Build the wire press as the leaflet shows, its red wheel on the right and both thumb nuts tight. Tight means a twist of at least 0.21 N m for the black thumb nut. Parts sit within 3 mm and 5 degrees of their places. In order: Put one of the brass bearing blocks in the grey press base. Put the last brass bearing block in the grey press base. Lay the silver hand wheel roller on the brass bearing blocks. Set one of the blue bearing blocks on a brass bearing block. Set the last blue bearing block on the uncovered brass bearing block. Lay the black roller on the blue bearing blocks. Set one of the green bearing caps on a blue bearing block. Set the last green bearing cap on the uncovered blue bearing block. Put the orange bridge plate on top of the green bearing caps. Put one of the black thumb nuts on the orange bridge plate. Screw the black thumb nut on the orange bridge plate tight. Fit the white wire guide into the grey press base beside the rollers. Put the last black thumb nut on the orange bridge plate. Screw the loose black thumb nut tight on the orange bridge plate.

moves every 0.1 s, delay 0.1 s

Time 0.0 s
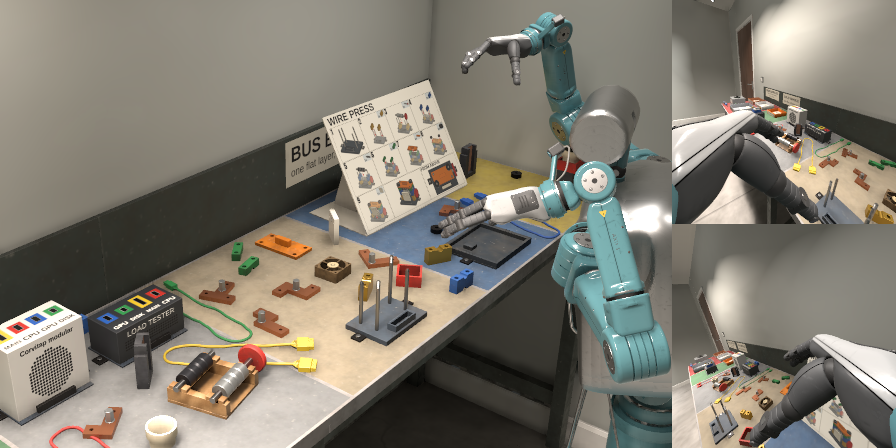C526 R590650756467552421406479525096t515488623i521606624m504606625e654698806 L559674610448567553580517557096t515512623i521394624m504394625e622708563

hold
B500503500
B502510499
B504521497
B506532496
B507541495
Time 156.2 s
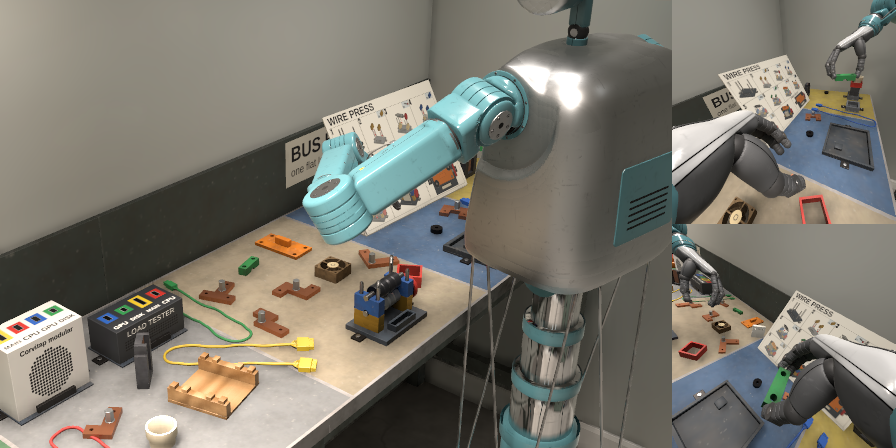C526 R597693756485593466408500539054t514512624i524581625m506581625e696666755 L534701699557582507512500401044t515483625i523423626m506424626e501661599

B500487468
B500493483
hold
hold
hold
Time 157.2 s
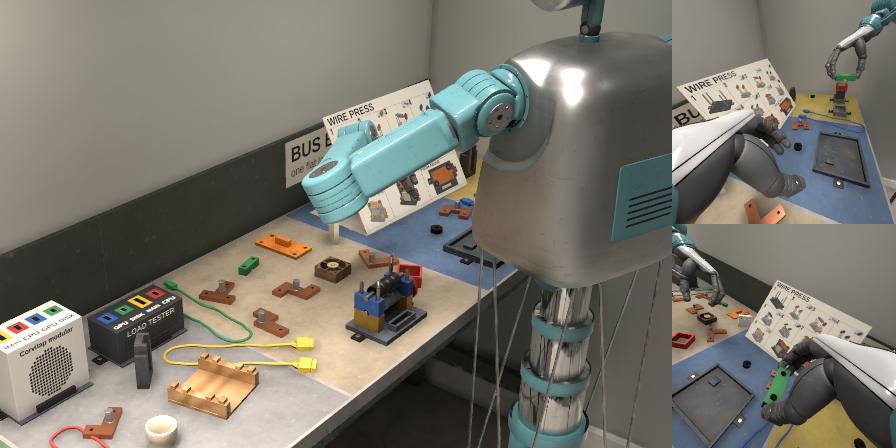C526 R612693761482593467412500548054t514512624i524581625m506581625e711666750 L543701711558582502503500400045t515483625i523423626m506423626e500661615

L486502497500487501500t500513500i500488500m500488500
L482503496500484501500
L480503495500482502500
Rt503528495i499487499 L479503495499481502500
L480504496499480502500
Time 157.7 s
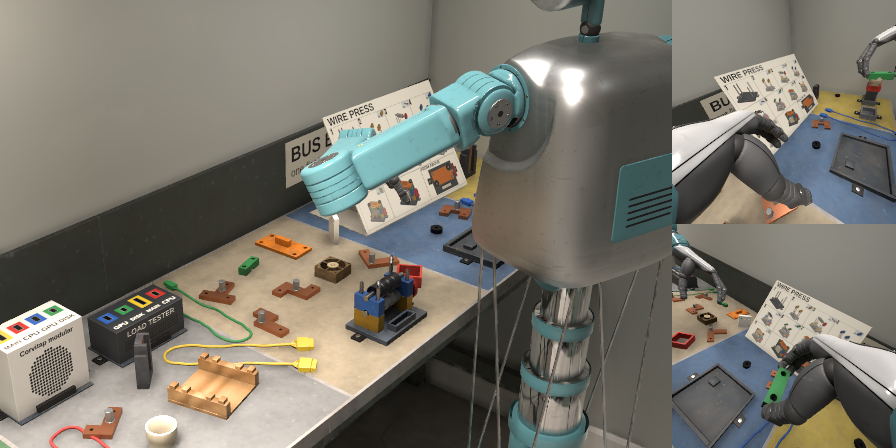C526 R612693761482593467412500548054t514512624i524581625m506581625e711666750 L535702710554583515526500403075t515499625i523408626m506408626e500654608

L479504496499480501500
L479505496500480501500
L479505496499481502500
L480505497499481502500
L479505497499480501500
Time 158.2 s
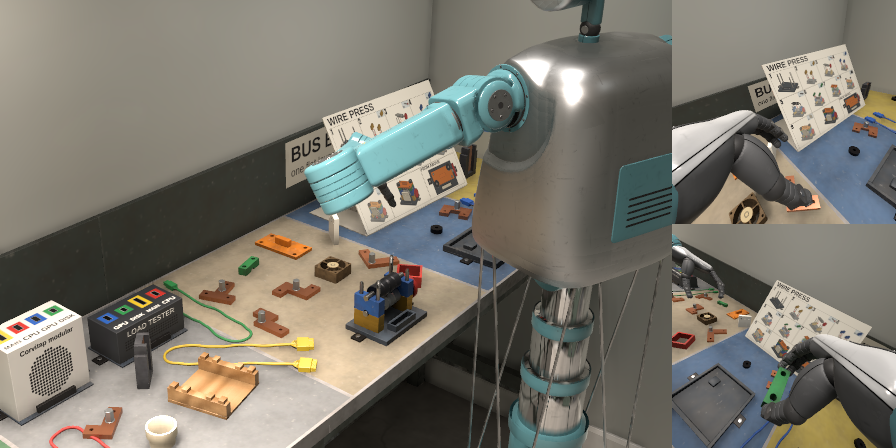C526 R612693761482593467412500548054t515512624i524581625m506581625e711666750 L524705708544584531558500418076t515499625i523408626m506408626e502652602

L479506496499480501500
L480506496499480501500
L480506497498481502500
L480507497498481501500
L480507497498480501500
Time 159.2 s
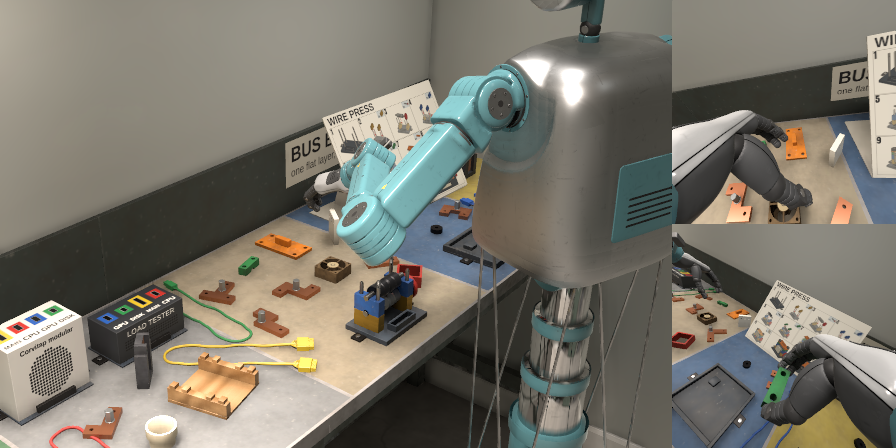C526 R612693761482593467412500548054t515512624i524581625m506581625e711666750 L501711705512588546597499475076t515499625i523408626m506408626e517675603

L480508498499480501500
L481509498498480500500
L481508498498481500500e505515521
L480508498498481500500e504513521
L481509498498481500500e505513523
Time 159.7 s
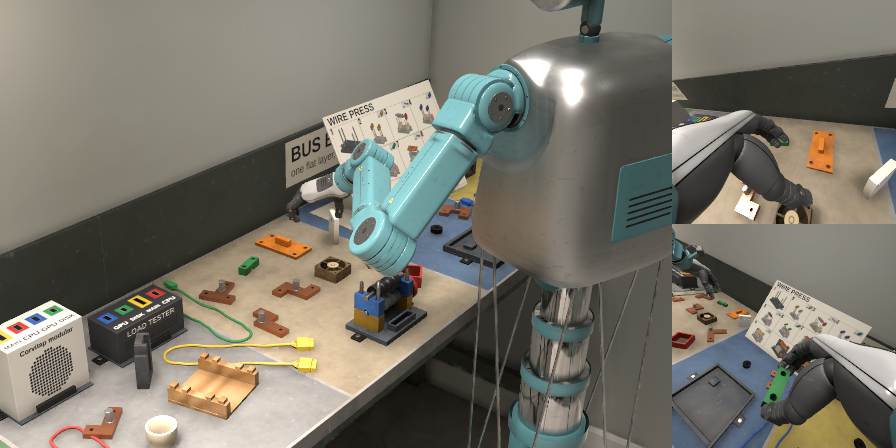C526 R612693761482593467412500548054t515512624i524581625m506581625e711666750 L490715704496589546599500510076t515499625i523408626m506408626e522685612

L481509498498480500500e505512524
L481509498498480500500
L481509498498481499500
L481509499499481499500
L480509499499481499500
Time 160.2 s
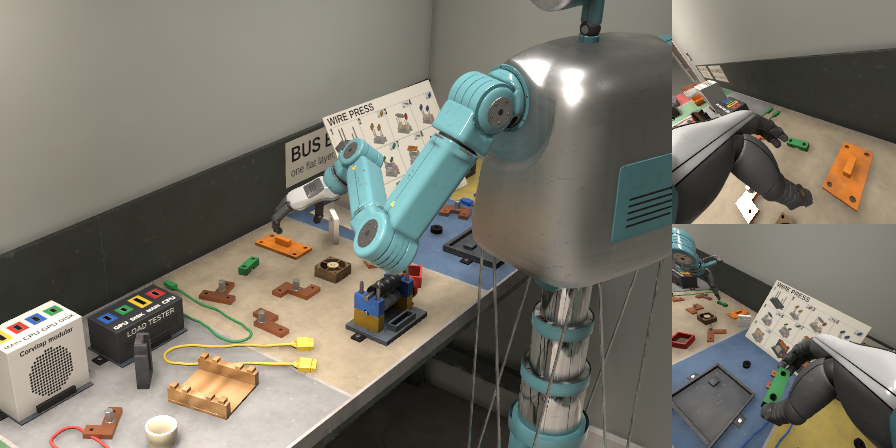C526 R612693761482593467412500548054t515512624i524581625m506581625e711666750 L480720703482590538590500544076t515499625i523408626m506408626e524691625

L480509499498480500500
L481510498498480499500
L481510498499481499500
L481510499499481499500
L481510499499481499500
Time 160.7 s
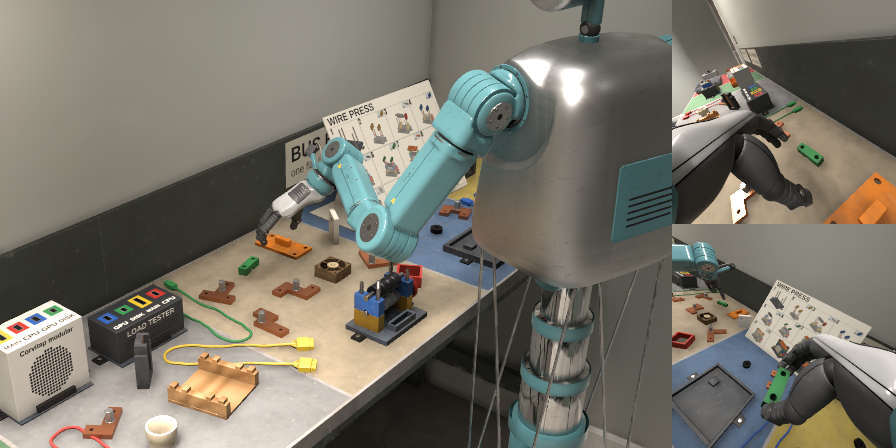C526 R612693761482593467412500548054t515512624i524581625m506581625e711666750 L469725702472592528569499572076t515499625i523408626m506408626e525694639

L482509499499482499500e495494527
L484509499499484499500e494492524
L487507499499488500500
L492505499499492500500
L496502500500496500500
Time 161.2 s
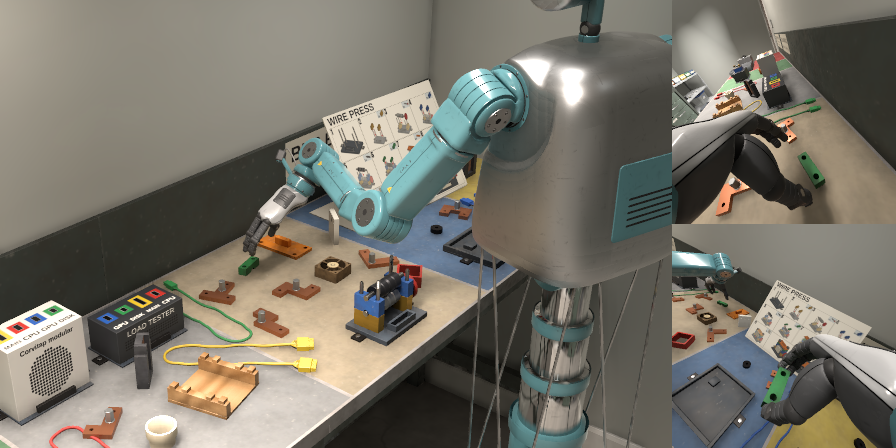C526 R612692761482593467412500548054t515512624i524581625m506581625e711666750 L460730701466593517545500589076t515499625i523408626m506408626e524691652

L499500500
hold
L500500500500500500500
hold
L500500500
hold
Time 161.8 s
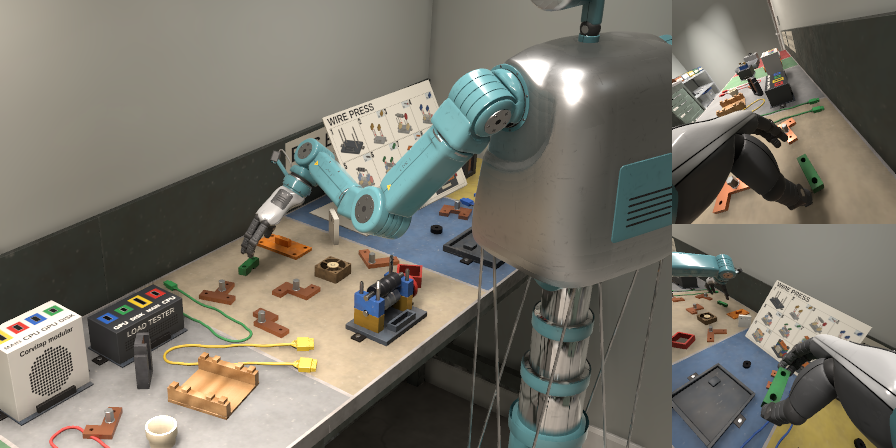C526 R612693761482593467412500548054t515512624i524581625m506581625e711666750 L459730701466593516542500591076t515499625i523408626m506408626e523690654

Rt501528494m500487497
L499500499
hold
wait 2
L499504500
L497509501
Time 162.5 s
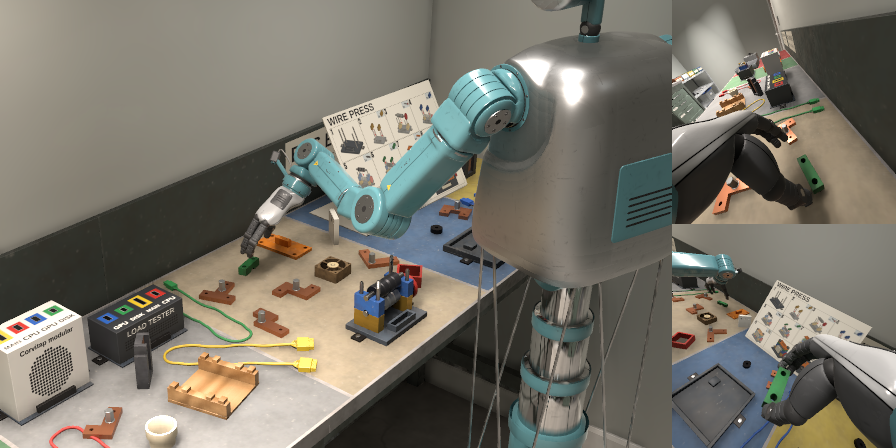C526 R612693761482593467412500548054t514512624i524581626m507582625e711666750 L459730701466593516542500591076t515499625i523408626m506408626e523690654

L494516502
L492523503
L492526503
L492524503
L494517502
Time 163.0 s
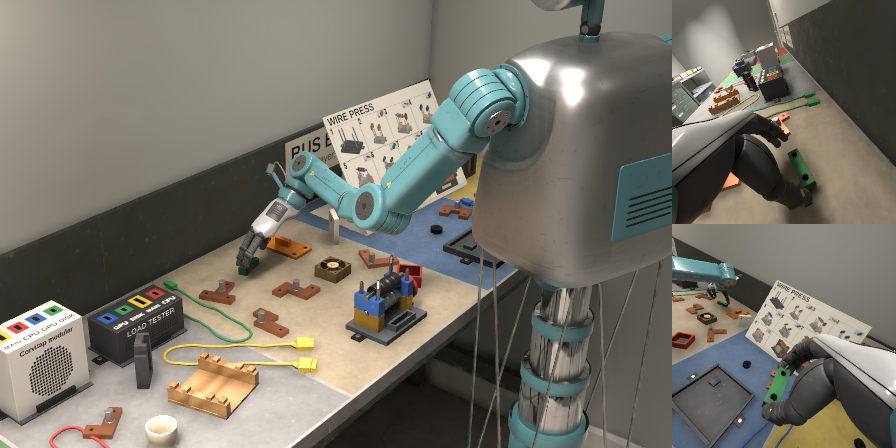C526 R612693761482593467412500548054t514512624i524581626m507582625e711666750 L456740702466593515542500591076t515499625i523408626m506408626e524690657

Rt503527495 L496511501
L498505501
hold
hold
hold
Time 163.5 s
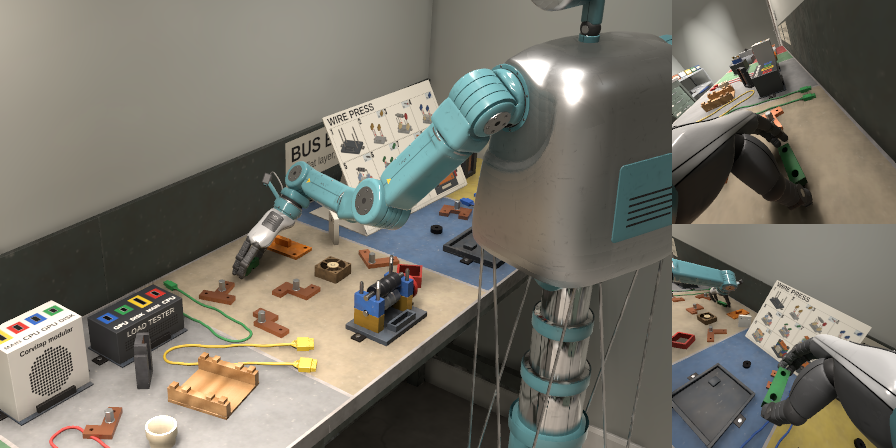C526 R612693761482593467412500548054t515512624i524581626m507582625e711666750 L454745702466593515542500591076t515499625i523408626m506408625e524688660

L500502500
hold
L500503500
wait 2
Lt500497500i500502500m500505500
hold
Lt500497499i500503499m500505500
Lt500497500m500505501
Lt500496500i500503500m499505501
Lt500495500i500506500m499505500
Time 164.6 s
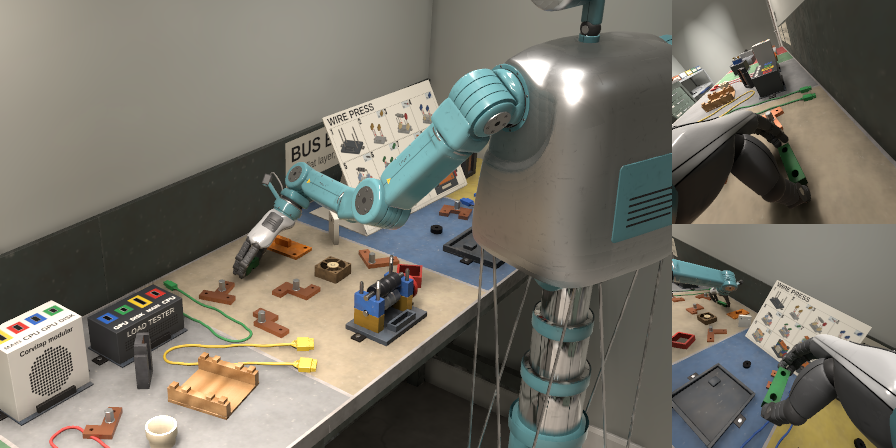C526 R612693761482593467412500548054t515512624i524581626m507582625e711666750 L454745702465593515542501591069t515495624i523412625m507411625e524688660

Lm499505500
Lt500496500i500505500m499505500
Lt500496500i501505500m499505500
Lt499500500i501505500
Lt500501500i500499500m500505500
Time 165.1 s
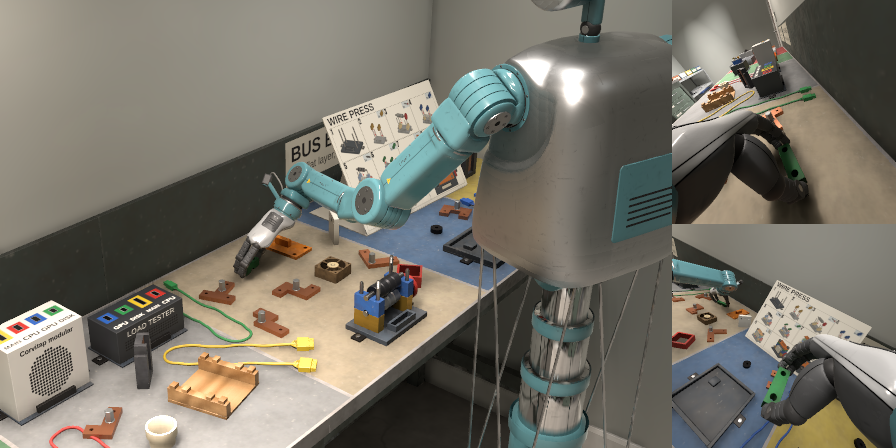C526 R612693761482593467412500548054t515512624i524581626m507582625e711666750 L454745702465593515542501591059t515490624i524418625m507414625e524688660

Li500499500
Lm500505500
Lm499505500
hold
Lm499505501
Lt500495500i499502500m499502500
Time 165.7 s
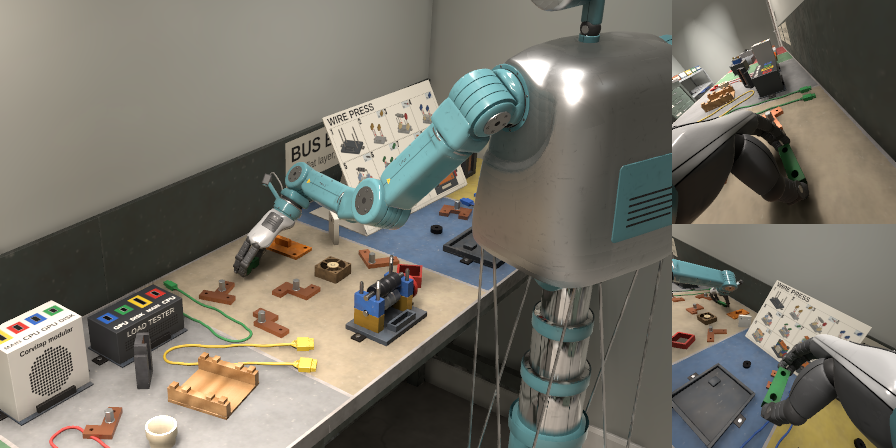C526 R612693761482593467412500548054t515512624i524581626m507582625e711666750 L454745702465593515542501591059t515492624i524417625m507418625e524688660

Lt501485499i499507499m499506499
Lt501475497i499512499m499511498
Lt501474496i499513499m499513498
L501500501t502473495i499515498m499515497
L501498501
L500491500
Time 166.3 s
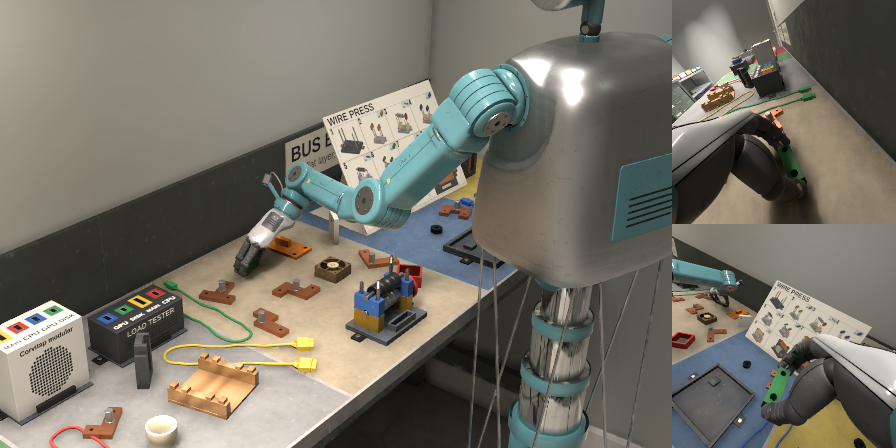C526 R612693761482593467412500548054t515512624i524581626m507582625e711666750 L454745702466593515542501591054t515488624i524419625m506419625e524688660

L500480499m500514497
L501470500500502500500
L503465500500504500500
L505465500500508500500e493501482
L509469501500513500500
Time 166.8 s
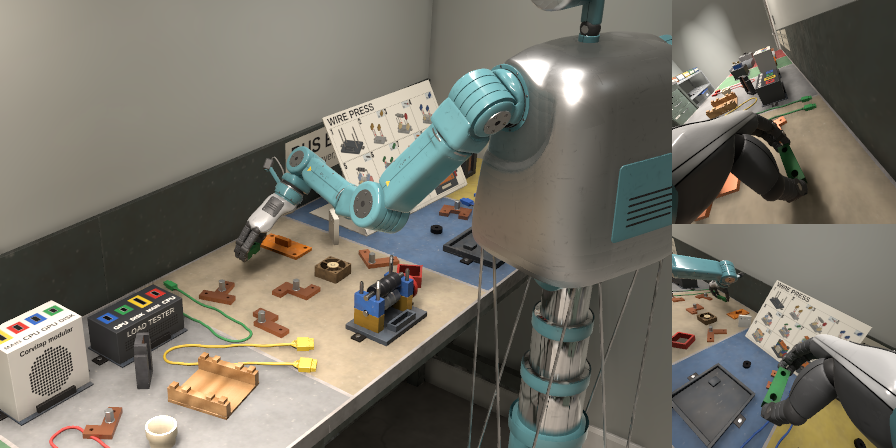C526 R612693761482593467412500548054t515512624i524581626m507582625e711666750 L455734703466593517544500590054t515489624i524420625m507419625e523689657

L511474501500516500500
L513477501500518500500
L513478502500518500500
L513479502500519500500
L514479501500519499500
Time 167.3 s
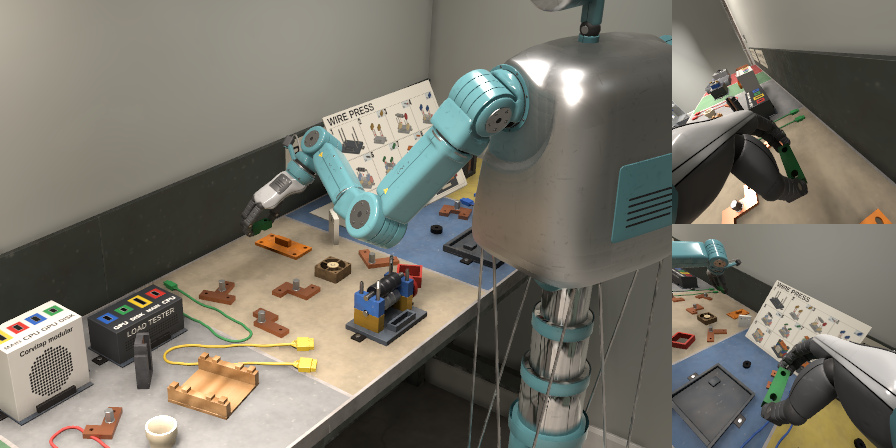C526 R612693761482593467412500548054t515512624i524581626m507582625e711666751 L461720703472593525567500574054t515489624i524420625m507419625e520690644

L514479501500519499500
L514479502500519500500e492493479
L514479502500519500500
L514480502500519500500
L514479502500519500500
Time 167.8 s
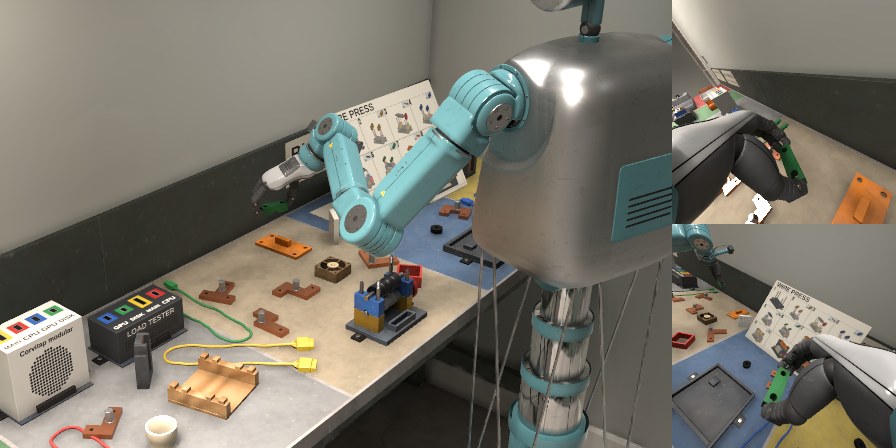C526 R612693761482593467412500548054t515512624i524581626m507582625e711666751 L469709705482593533588500547054t515489624i524420625m507419625e517688633

L514479502500519500500
L514479502500519499500
L514480503500519499500
L515480503500519500500
L515480502500518500500e491487487
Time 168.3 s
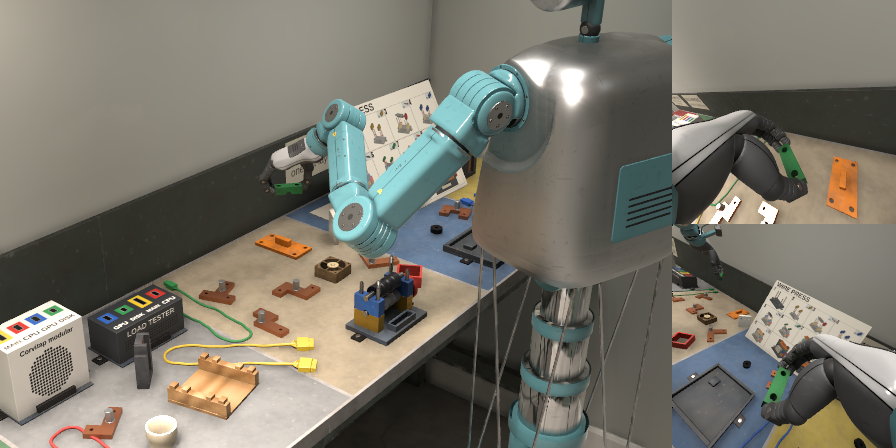C526 R612693761482593467412500548054t515512624i524581626m507582625e711666751 L476698706495593537599500514054t515489624i524420625m507419625e514683625

L515480502500519500500
L515480503500519500500
L515480503500519499500
L515480503500519499500t501473495
L515480503500519500500
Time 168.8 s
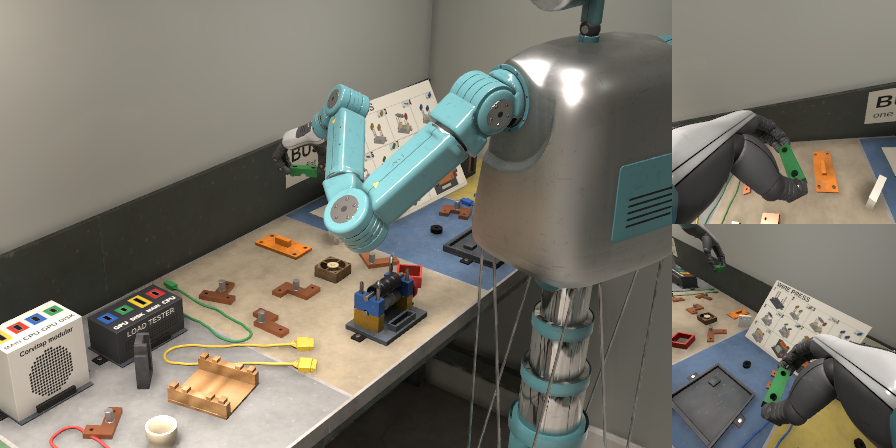C526 R612693761482593467412500548054t515512624i524581626m507582625e711666750 L485688707507593536598500480054t515489624i524420625m507419625e510677619

L515480503500519500500
L516480503500519500500
L516481503500519499500
L516481504500519499500
L516481504500518500500
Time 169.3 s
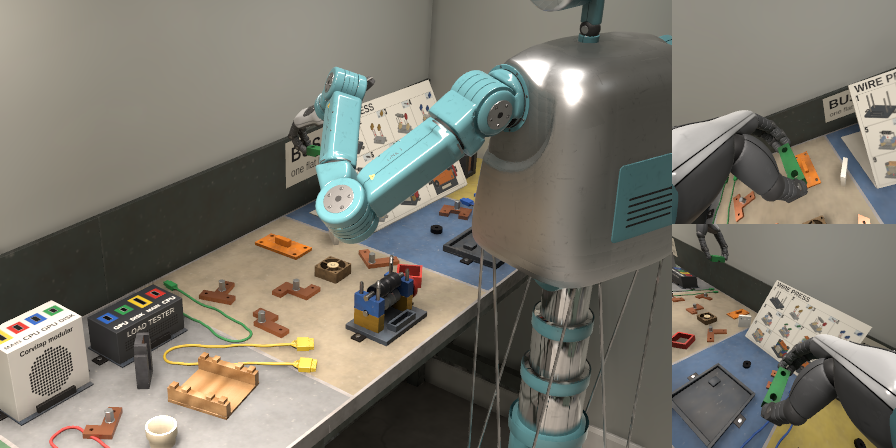C526 R612693761482593467412500548054t515512624i524581626m507582625e711666750 L494677708519593531586500448054t515489624i524420625m507419625e506671618

L516481504500518500500
L516481503500519500500
L517482504500519499500
L517483504500518499500
L516484504500517500500
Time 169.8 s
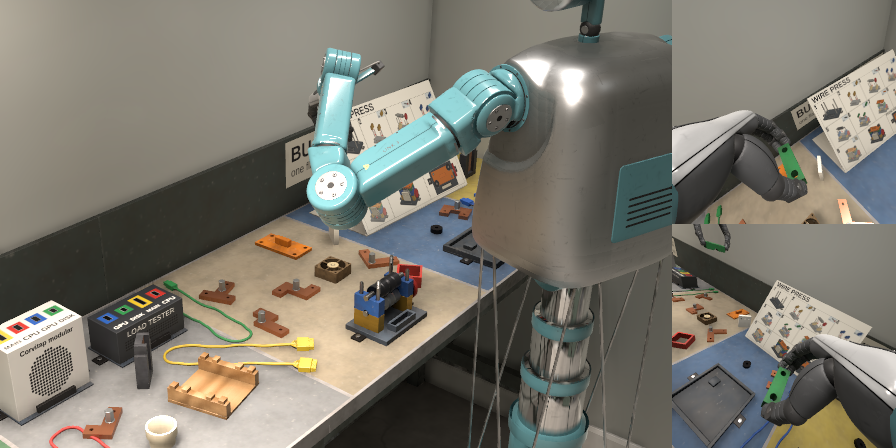C526 R612693761482593467412500548054t515512624i524581626m507582625e711666750 L503668710529593523564499423054t515489624i524420625m507419625e501666621

L513487503500514500500
L509491502500510500500
L506495501500506499500
hold
hold
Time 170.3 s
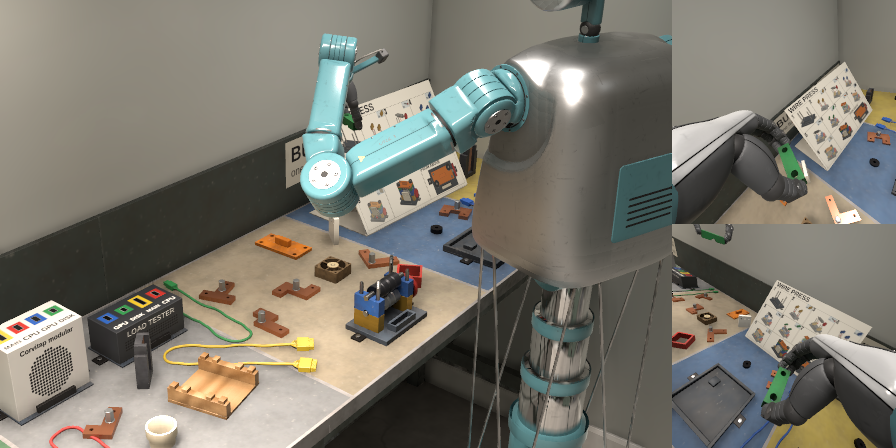C526 R612693761482593467412500548054t515512624i524581626m507582625e711666750 L509662711533593516545499411054t515489624i524420625m507419625e498663625

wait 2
B499501501
L500499500 B496505504
B489512511
B480520519
L498500496501500500500 B472528526
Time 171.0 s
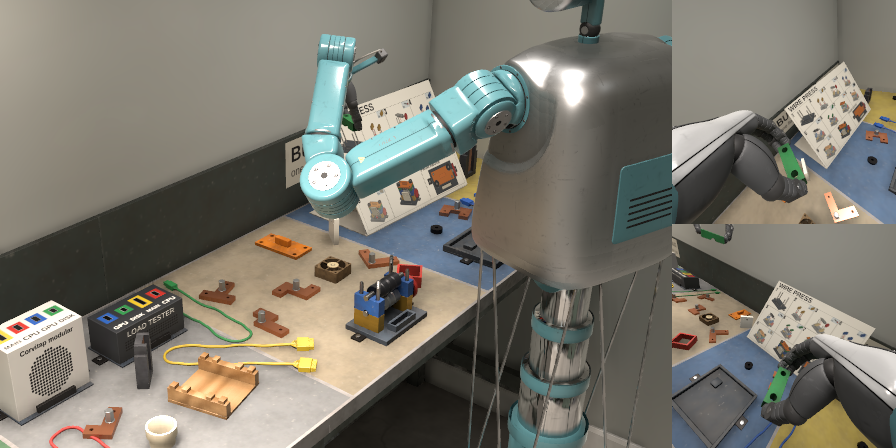C526 R609693758482593467412500547054t515512624i524581626m507582625e709666749 L508662707533593516546499411054t515489624i524420625m507419625e498663620

B465534532
B460539537
B456543540
B454545542
B454545543
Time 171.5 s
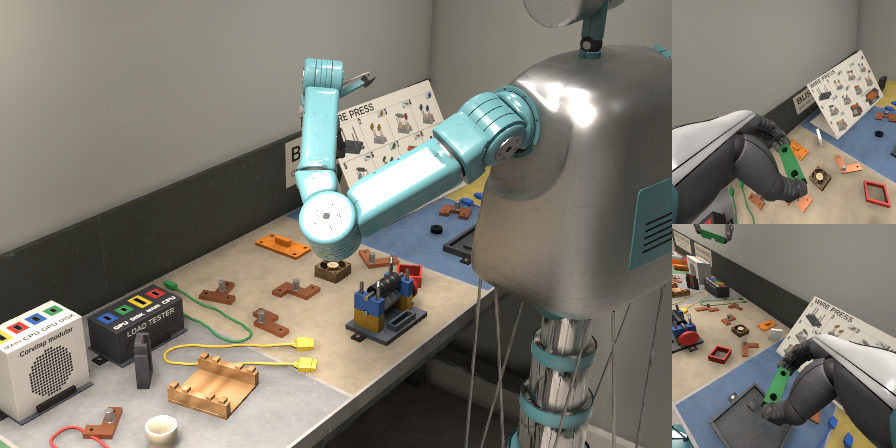C526 R592693729487593465406500535054t515512624i524581626m507582625e691666732 L497662665531593521557499418054t515489624i524420625m507419625e499663578

L501500500 B455543542
B457541540
B461537536
B468532530
B475526524
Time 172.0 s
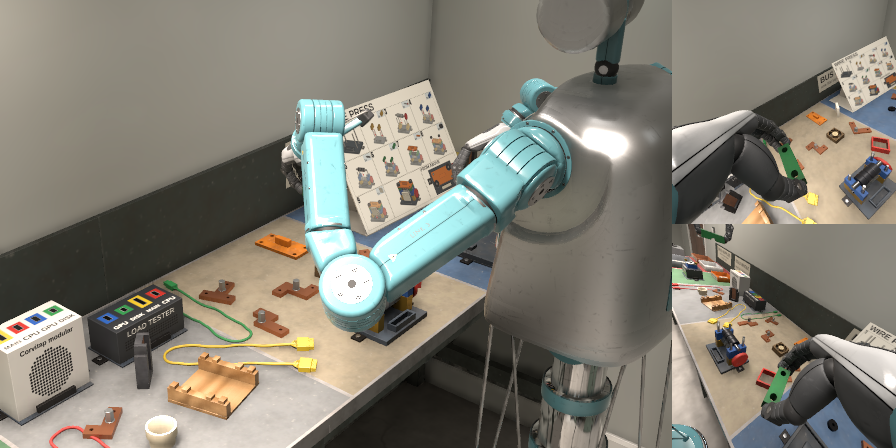C526 R576692690492593464402500521054t515512624i524581626m507582625e673666710 L492662613527593526569500427054t515489624i524420625m507419625e507663527

B482518517
B490510510
hold
hold
hold
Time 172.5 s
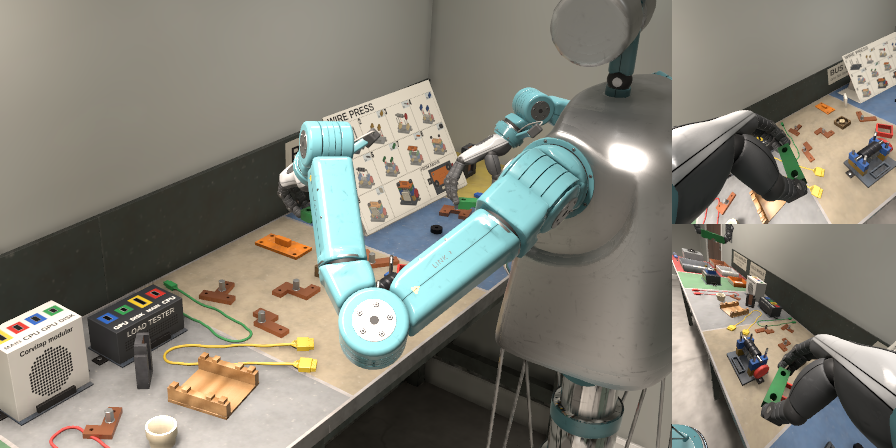C526 R571692676494593463401500515054t515512624i524581626m507582625e668666701 L492662593526593527573500431054t515489624i524420625m507419625e512663509

hold
hold
hold
hold
R497501499500502500500
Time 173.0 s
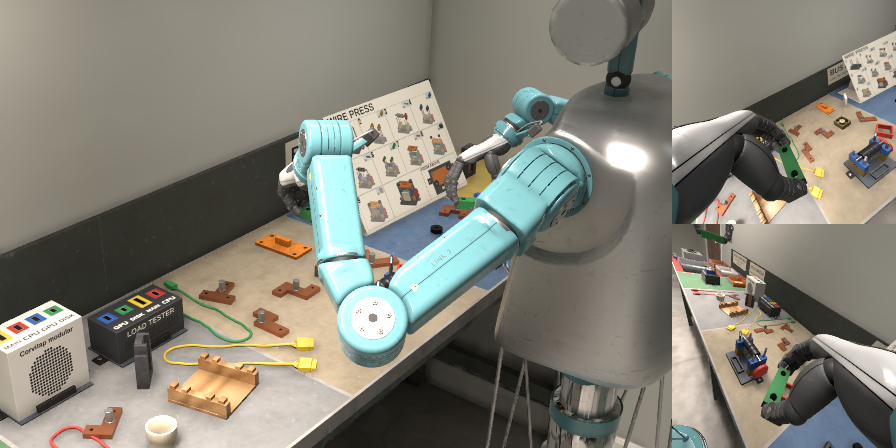C526 R571692676494593463401500515054t515512624i524581626m507582625e668666701 L492662594526593527573500431054t515489624i524420625m507419625e512663510

R493503496500504500500
R485507493500507500500
R479510491500511500500
R473514488500515500500
R469517486500517500500
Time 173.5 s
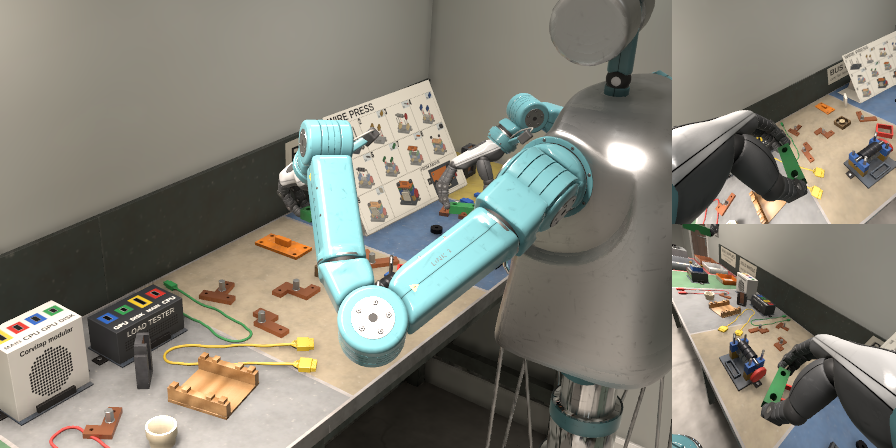C526 R566695674491593464403500525054t515512624i524581626m507582625e662672699 L492662594526593527573499431054t515489624i524420625m507419625e512663510

R467520485500518500500
R468521485501518501500
R472521486501517501500
R476519488500516500500
R481514491500512500500
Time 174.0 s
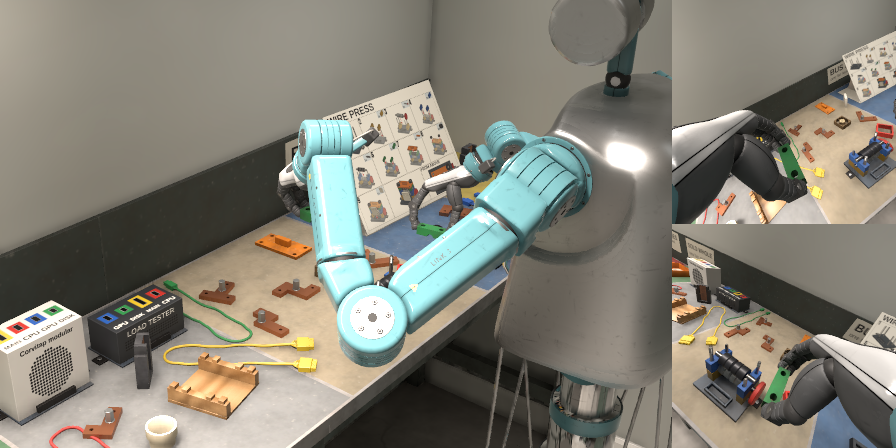C526 R549705667480593468415500553054t515512624i524581626m507582625e646687688 L492662594526593527573499431054t515489624i524420625m507419625e512663510

R487510494501508500500
R494506498
hold
hold
hold
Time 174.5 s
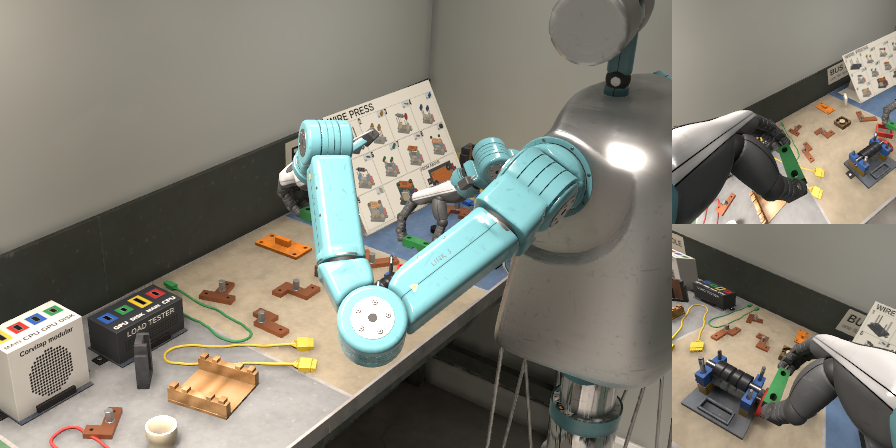C526 R543710665476593472423500564054t515512624i524581626m507582625e640692681 L492662594526593527573499431054t515489624i524420625m507419625e512663510

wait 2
R498500499
R496500497
R491500495
R487500494500500501500
R485501493
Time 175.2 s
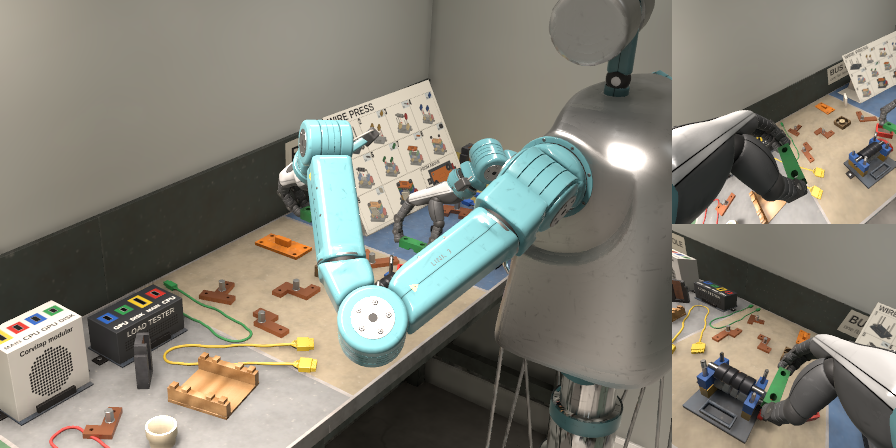C526 R541710663476593472423500563054t515512624i524581626m507582625e638692680 L492662594526593527573499431054t515489624i524420625m507419625e512663510

R485502492
R488503493
R491505495
R495507498
R499508500
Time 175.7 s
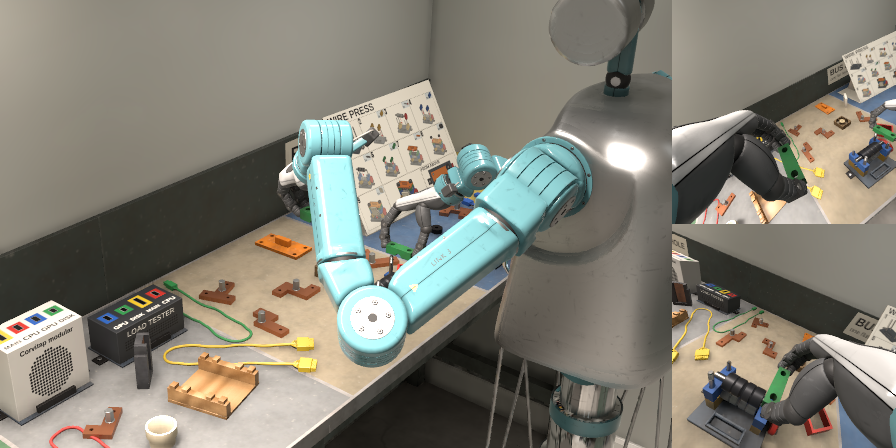C526 R534712660476593472423499563054t515512624i524581626m507582625e632693677 L492662594526593527573499431054t515489624i524420625m507419625e512663510

R501508500
R500507500
R500505500
R500503500 Lt503473495
hold
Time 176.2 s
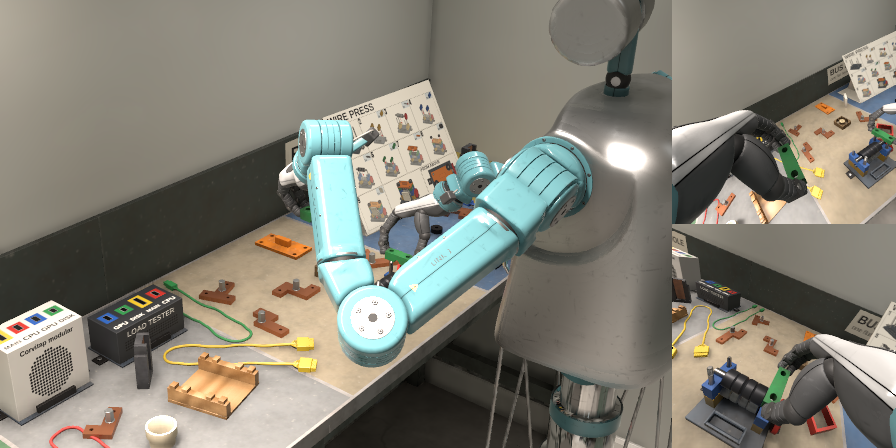C526 R534715660475593472423499563054t515512624i524581626m507582625e633694676 L492662594526593527573499431054t515489624i524420625m507419625e512663510

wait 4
R500500501
hold
hold
hold
R500501500499500500500
hold
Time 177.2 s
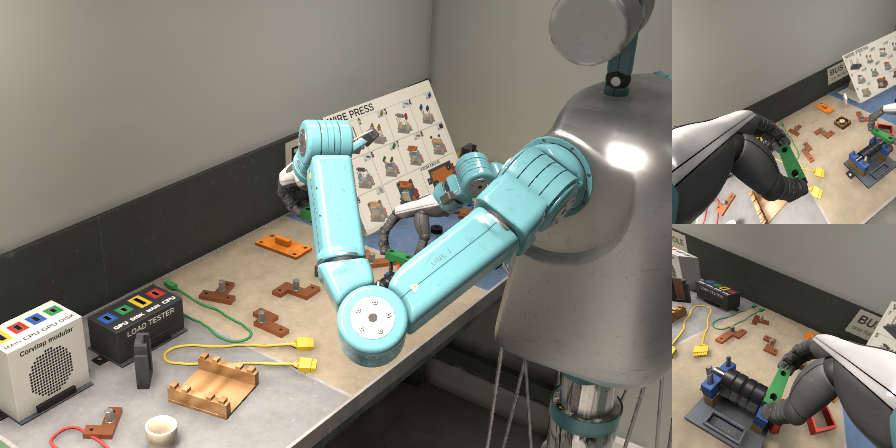C526 R534716660475593472423499563054t515512624i524581626m507582625e633694676 L492662594526593527573499431054t516489624i524420625m507420625e512663510

R500503500 Lt501473495
R500505500
R500507500
R500507500500500501500
R500505500
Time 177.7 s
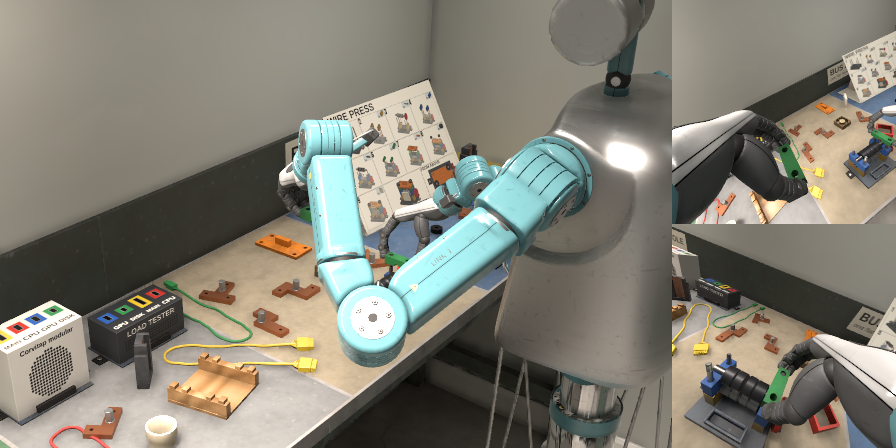C526 R534718660475592471423499563054t515512624i524581626m507582625e634694676 L492662594526593527573499431054t515489624i524420625m507420625e512663510

R500504500
hold
hold
hold
R500502500
R500505500
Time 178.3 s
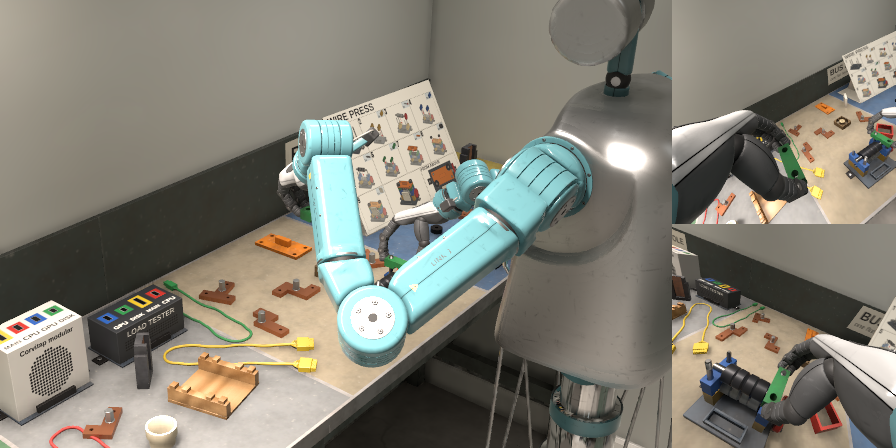C526 R534719660475592471423499563054t515512624i524581626m507582625e635695675 L492662594526593527573499431054t515489624i524420625m507420625e512663510

R501509499500500499500
R501510499
R500509500
R500506500
R500503500
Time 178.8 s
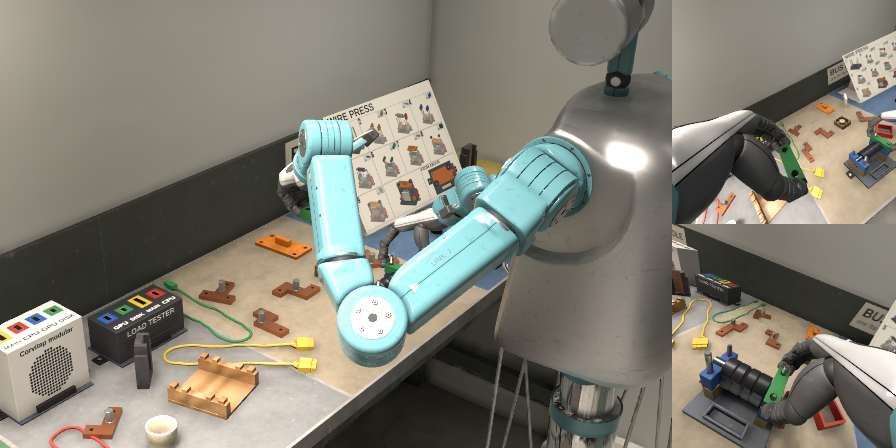C526 R534723660475592471423500563054t515512624i524581626m507582625e635695674 L492662594526593527573499431054t515489624i524420625m507420625e512663510

hold
hold
Rt501514499i500493500m499493499
Rt499500500i500499500m500499500
Rt500499500i500501500m500501500
Rt500499500i500502500m500502500 Lt500473495
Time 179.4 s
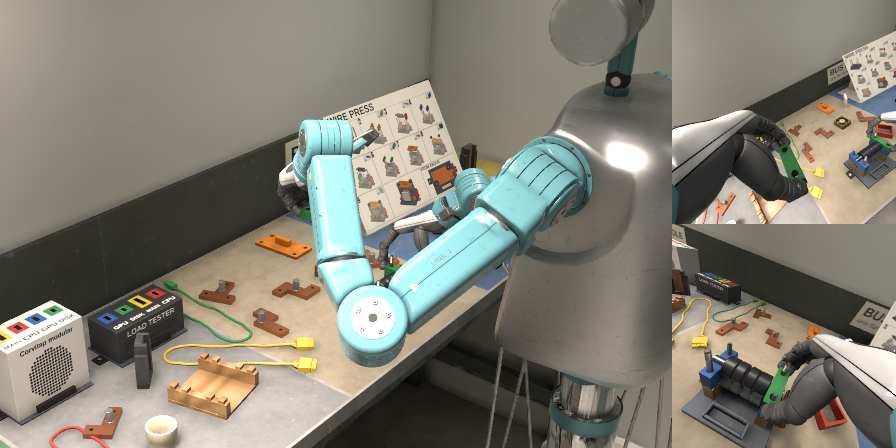C526 R534724660475592471423499563056t515511624i524582626m506582625e636695674 L492662594526593527573499431054t515489624i524420625m507420625e512663510

Rt500499500i500502500m500502500
Rt500498500i500503500m500503500
Rt500492500i500508500m500508500
Rt500493500i500506500m500507500
Rm500503500
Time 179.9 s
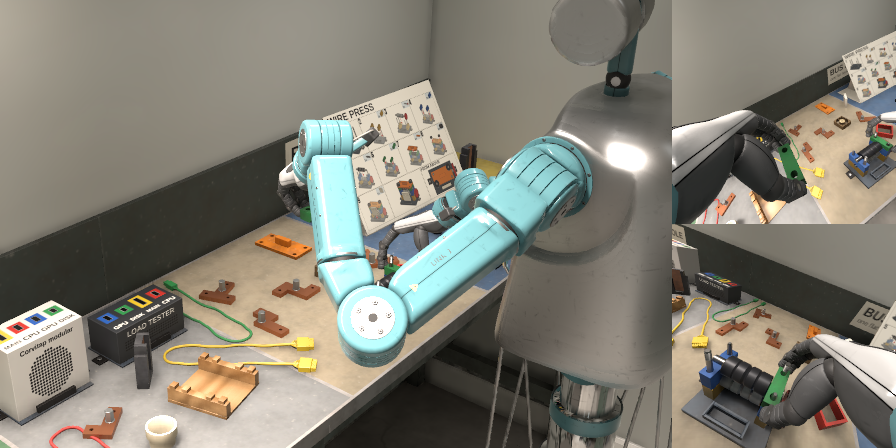C526 R534724660475592471423499563065t515507624i524587626m507587625e636695674 L492662594526593527573499431054t514489624i524420625m507419625e512663510

Rt500499500
R500498500
R500495500
R500488500
R500481500
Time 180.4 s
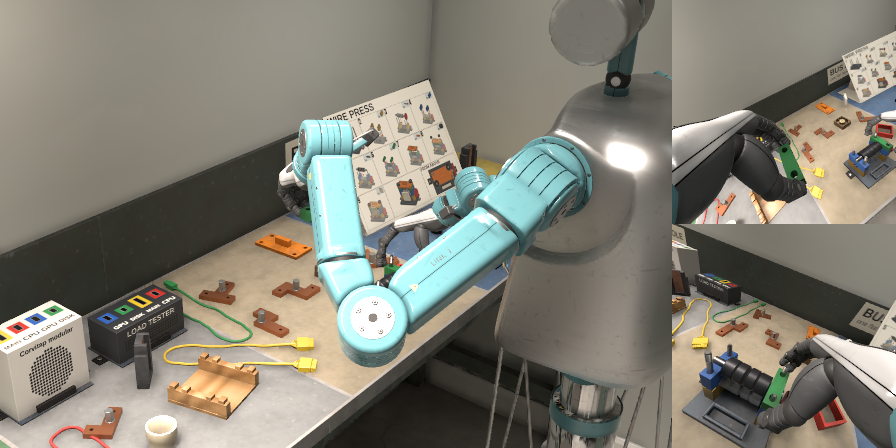C526 R534723660475592471423499563073t515503624i524590626m507590625e635695674 L492662594526593527573499431054t514489624i524420625m507419625e512663510

R500477500e493495508 Lt503473495
R500478500
R500484500
hold
R500498500
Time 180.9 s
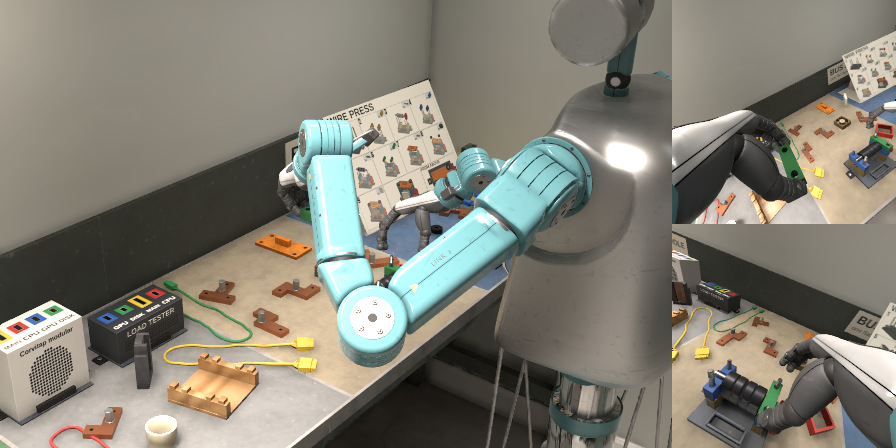C526 R534713660475592471423499563073t515503624i524590626m507590625e632693677 L492662594526593527573499431054t515489624i524420625m507419625e512663510

hold
hold
R504498502499498501500 L502503503
R510496504499496501500 L504507508
R521492507497492501500 L509514516
R530488510496489502500 L512520522500499500500
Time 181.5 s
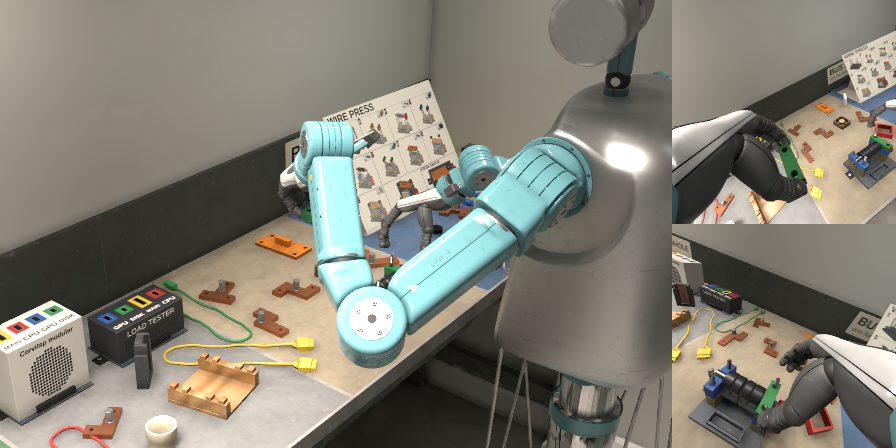C526 R536712661475592469421499561073t515503624i524590626m507590625e634693679 L493663596526593527573499431054t515489624i524420625m507419625e512664510

R539486514494485503500 L516527529
R545485515494483503500 L518532533500499500500
R549486516493482503500 L519536534501498500500
R549488516493482502500 L518537533501498501500
R546490515493483502500 L518538532500498501500
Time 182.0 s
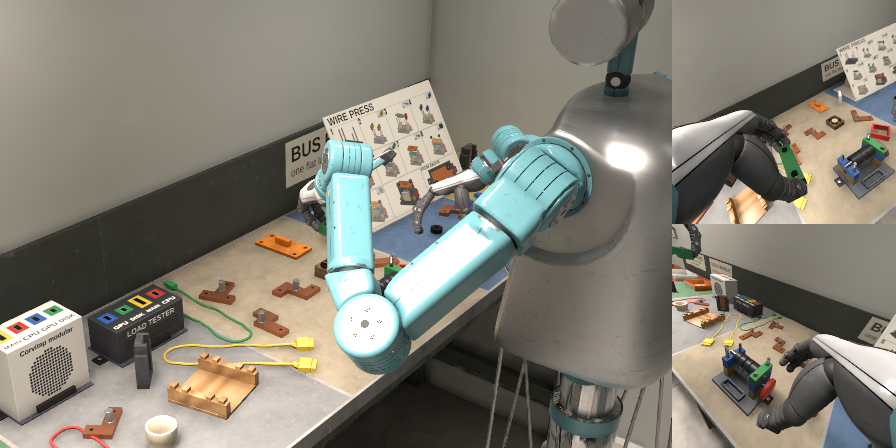C526 R557705667481588456408500539073t515503624i524590626m507590625e658682692 L501678610526593527574499433054t515489624i524420625m507419625e513673519

R541492514493485502500 L517538532500498500500
R531495512494489501500 L517539532501497500500
R521497508496492500500 L517540530501497501500
R510499503498496500500 L515537527500497501500
R503500501 L513533523500498500500
